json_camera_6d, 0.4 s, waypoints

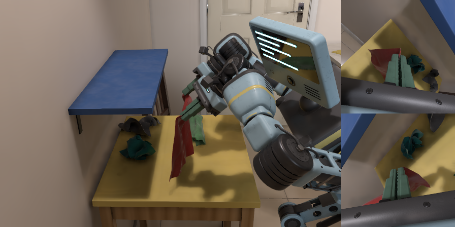R 56 -77 1169, -71 61 34, 45 3 89, 2. L 44 6 1000, -72 61 34, -35 -74 58, 2. Base. Camera 715, -5 -90 -44
{"right": {"position": [0.056, -0.077, 1.169], "rotation": [-0.537, -0.790, 0.295, 0.451, 0.027, 0.892], "gripper": 0.002}, "left": {"position": [0.044, 0.006, 1.000], "rotation": [-0.603, -0.292, -0.743, -0.353, -0.737, 0.576], "gripper": 0.002}, "base": [0.000, 0.000, 0.000]}

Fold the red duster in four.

{"right": {"position": [0.056, -0.077, 1.169], "rotation": [-0.536, -0.790, 0.296, 0.452, 0.028, 0.892], "gripper": 0.003}, "left": {"position": [0.044, 0.006, 1.000], "rotation": [-0.602, -0.291, -0.743, -0.353, -0.738, 0.575], "gripper": 0.003}, "base": [0.000, 0.000, 0.000]}
